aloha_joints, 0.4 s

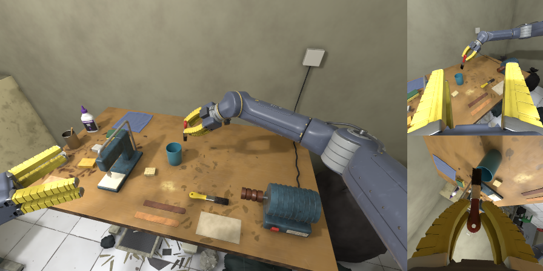R joints 73 16 -81 71 -95 50 102, 733 109 241, 20 75 -63, -90 -11 -41, 23. L joints -8 25 46 144 -107 87 -48, 378 326 394, 72 -69 -7, -69 -72 5, 110. Camera 105 5 744, 76 5 -65, 6 -100 0
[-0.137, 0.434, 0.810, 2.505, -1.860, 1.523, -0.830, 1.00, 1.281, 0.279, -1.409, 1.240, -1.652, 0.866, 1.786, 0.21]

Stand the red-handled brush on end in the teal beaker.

[-0.137, 0.434, 0.810, 2.504, -1.859, 1.523, -0.831, 1.00, 1.271, 0.258, -1.389, 1.200, -1.600, 0.905, 1.770, 0.00]
